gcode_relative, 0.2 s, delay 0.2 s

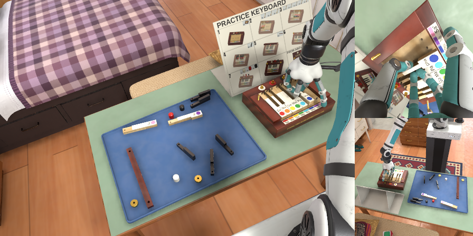R 568 -377 82, 7 -3 -100, -6 100 -3, 12, tips 0 -17 147, 93 -30 143, 8 10 145, -8 10 145, -93 -30 143. Base. Camera 46 195 826, 63 -14 -77, -36 -92 -13

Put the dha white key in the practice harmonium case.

G91 G1 X-0.5 Y-0.2 Z3.0 A0.0 B0.0 C0.0 S22.6
M100 (middle) 0.6 1.2 0.8
M100 (ring) -0.4 1.0 1.0
